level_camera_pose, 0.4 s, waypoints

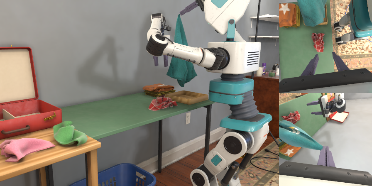R 275 -186 1659, -84 53 9, -54 -84 -8, 2. L 129 128 1455, 11 99 13, 73 0 -68, 61. Base. Camera 421, 0 20 98, 100 0 0
R569454665416553509446416492002 L532532614511599513573500432061 B500500500

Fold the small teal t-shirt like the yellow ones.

R569454665416553509446416491000 B505500584
